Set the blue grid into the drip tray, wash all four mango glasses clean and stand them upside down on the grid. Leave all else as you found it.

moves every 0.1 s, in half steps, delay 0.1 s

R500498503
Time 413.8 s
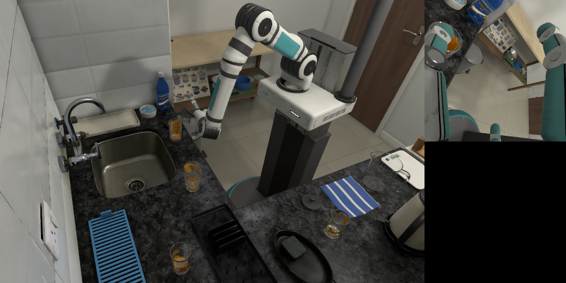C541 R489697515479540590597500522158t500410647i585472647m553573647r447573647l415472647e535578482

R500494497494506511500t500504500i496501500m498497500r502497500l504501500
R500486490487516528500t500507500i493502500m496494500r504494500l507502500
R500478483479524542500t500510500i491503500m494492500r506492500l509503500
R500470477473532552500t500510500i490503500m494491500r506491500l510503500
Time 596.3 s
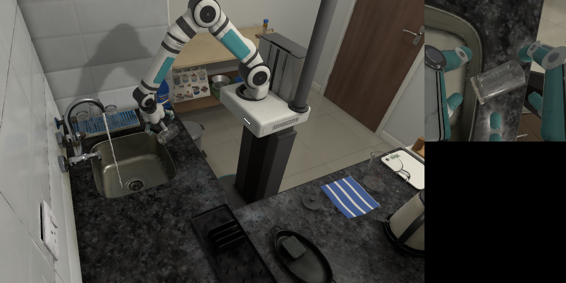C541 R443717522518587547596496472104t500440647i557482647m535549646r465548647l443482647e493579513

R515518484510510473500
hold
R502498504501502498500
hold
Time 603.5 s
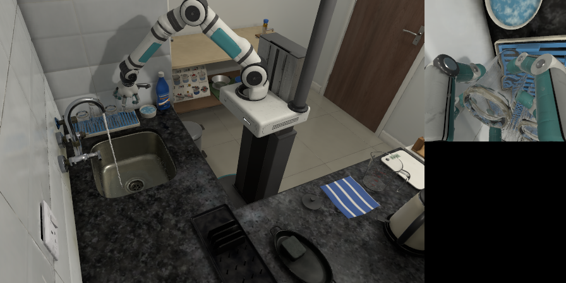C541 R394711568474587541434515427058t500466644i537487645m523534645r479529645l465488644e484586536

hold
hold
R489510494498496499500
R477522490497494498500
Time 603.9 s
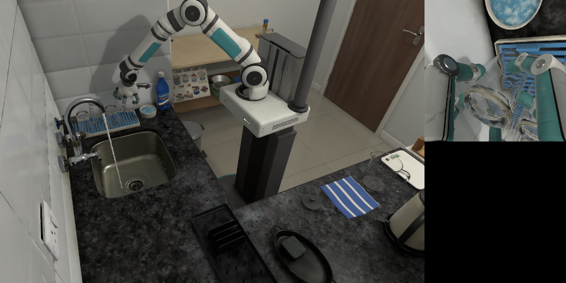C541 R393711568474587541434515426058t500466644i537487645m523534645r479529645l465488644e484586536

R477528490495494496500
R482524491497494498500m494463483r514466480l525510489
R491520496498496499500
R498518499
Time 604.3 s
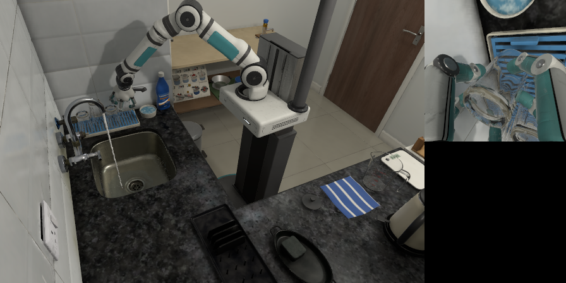C541 R388717566475589538438515423058t500466644i537487645m523534645r479529645l465488644e480592536

R502514501
R503512500
hold
R503502500t500517493i472517485m492471488r514476487l519508493
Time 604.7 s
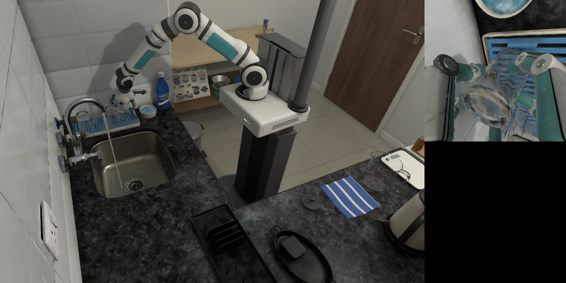C541 R388720566475589537438515423058t500466644i537487645m523534645r479529645l465488644e478594536

R503500500t500506498i491506497m497491498r504490497l507503498
Rt500499500i501500500m500501500r500500501l501500500
Rm501501500r499500500l500500499
Ri501500500l500500499
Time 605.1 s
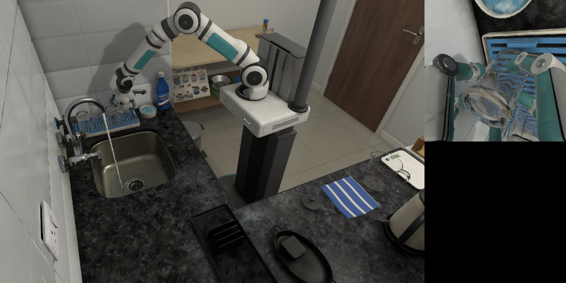C541 R388720566475589537438515423061t500464645i538486645m523536645r478530646l463488645e478594536

Rt500499500i501501500m501500500r500500499
Rt500497500i503500500m503502500r499501499l498499500
Rt500492501i506499501m505504501r496505500l495498501
Rt500491501i508499501m506505501r494507501l492498502
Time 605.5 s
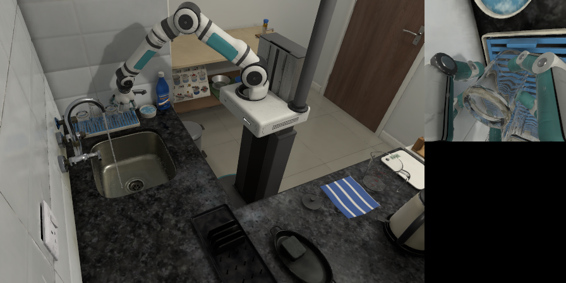C541 R388721566475589537438515423065t500462645i540486646m525537645r477532645l462487644e478594536

Rt500493502i504500501m503503501r496506502l494499502
Rt500496501m501500500
Rm499498501
hold
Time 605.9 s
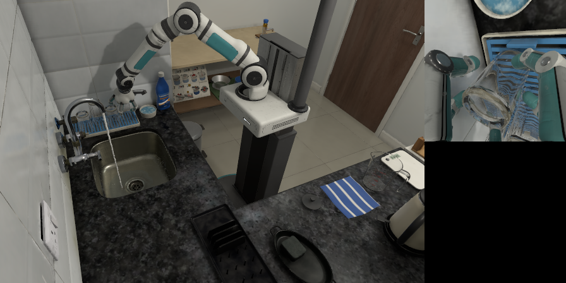C541 R388721566475589537438515423079t500454646i545485647m529540646r473538647l455486646e478594536

R503490500
R504464498m499499500
R505436496t500501500i498501500m499498500r501498500l502500500
R507420488496500502500t500505500i495502500m497495500r503495500l505502500
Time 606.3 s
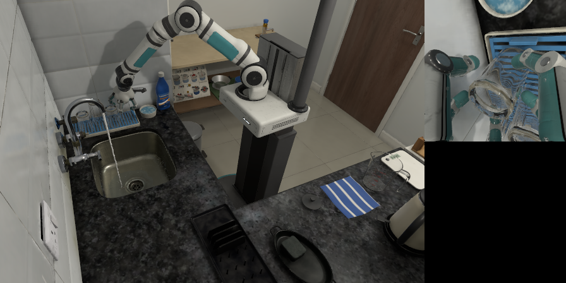C541 R388716566475589537438515423078t500454646i545485647m528539647r473538647l455486646e479592536

R514418471490502507500t500508500i492503500m495493500r505492500l508503500
R523432435474506518500t500511500i490503500m493491500r506491500l510503500
R531450401458510526500t500511500i489504500m493491500r507490500l511503500
R536470382452514531500r503497500
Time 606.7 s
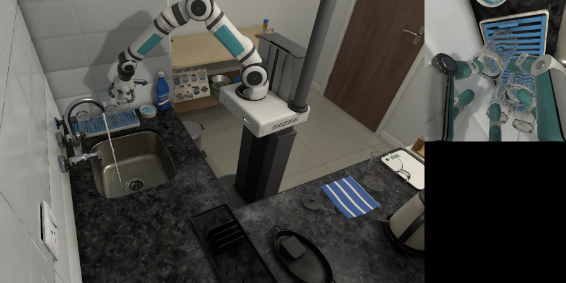C541 R392700555467591526435498424060t500463646i537488647m523531647r478530647l464488647e490581534

R538484376449516535500t500507498i488504496m492489496r508490496l512504496
R537494380454520535500t500500501i499500500m499498500r501498500l501500500
R536498385458524533500t500502500i498500500m499498500r502497500l502501500
R537502380460522530500t500506498i492502497m495493497r505493497l508503497
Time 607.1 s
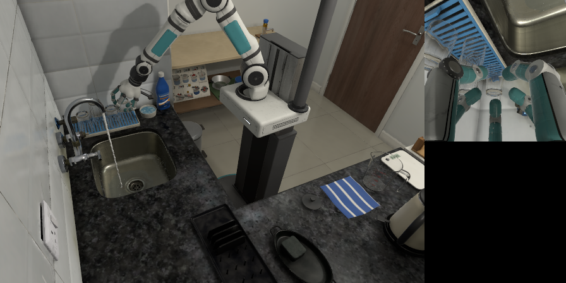C541 R398697529446584501432456442043t500469646i528491645m517523646r483523646l472491645e502571530

R536504375462520531500t500518492i477507488m485480488r514481488l523508488
R532506370464520531500t500500501i500500501m500501501r499501501l499500501
R530506376467522530500t500502500i498501500m498497499r502497499l502501500
R527506380470524530500t500490505i513496507m509512507r492511507l487496507
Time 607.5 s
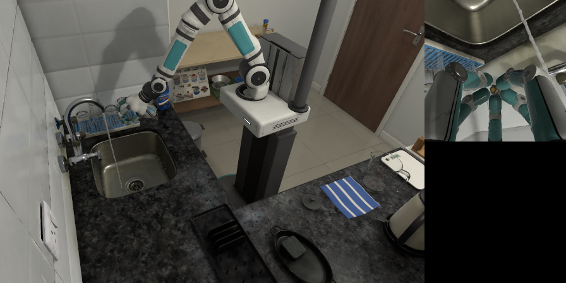C541 R405697501427568491438429468023t500478644i517494642m510514642r489515642l483495642e505569521

R523504382472524531500t500495502
R515504379472522531500
R506502378472522531500m502503501
R504502378472520531500
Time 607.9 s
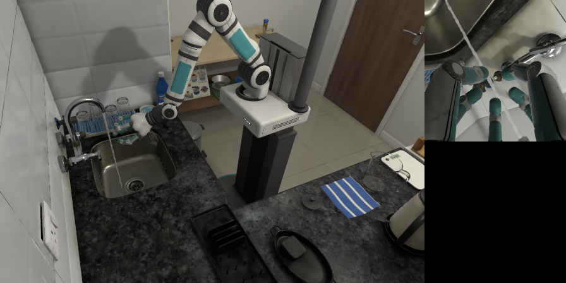C541 R408698475412547493453412496041t500471646i527491646m517523647r484523647l473492646e502575504

R503504385473518530500
R501502406478514526500
R500500433483510520500
R501500468
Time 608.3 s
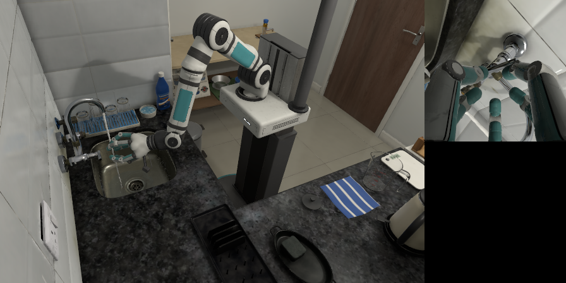C541 R408698451404527498473405517042t500471647i527491647m517523647r483523647l473492646e500588484

R500498493
hold
R500498503500500500500
hold
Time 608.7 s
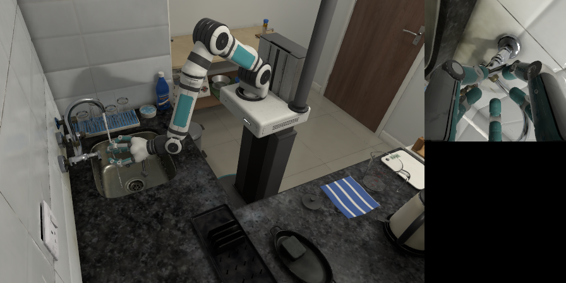C541 R408698449403525499475405520042t500471647i527491647m517523647r483523647l473492646e500591481

hold
hold
hold
R499496504
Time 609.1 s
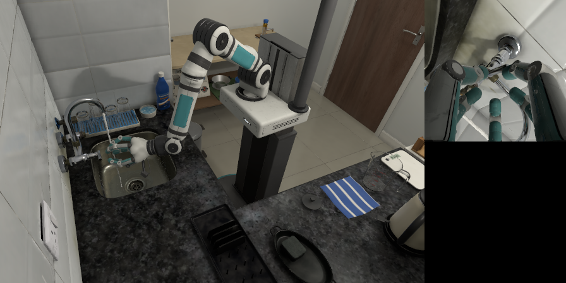C541 R408698449403525499475405520042t500471647i527491647m517523647r483523647l473492646e500591481

hold
R499498504
hold
hold
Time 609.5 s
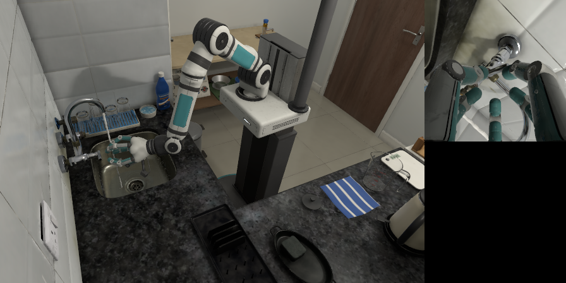C541 R408698449403525499475405520042t500471647i527491647m517523647r483523647l473492646e500591481

hold
hold
hold
hold
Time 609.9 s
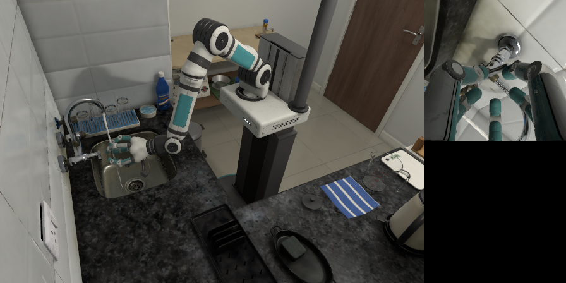C541 R408698449403525499475405520042t500471647i527491647m517523647r483523647l473492646e500591481

hold
hold
hold
hold
